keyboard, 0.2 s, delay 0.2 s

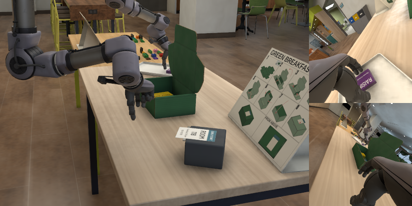R -52 440 1106, 5 98 17, 26 -17 95, 62, tips 15 8 125, 24 85 126, 5 85 126, -11 40 66, -27 37 59. L 98 516 1906, 0 100 0, -92 0 39, 57, tips 15 -11 125, 24 -83 125, 5 -83 125, -11 -40 66, -27 -38 60. Base. Camera 1345, 0 35 94, 100 -1 0

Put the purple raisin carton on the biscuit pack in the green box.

L> x1
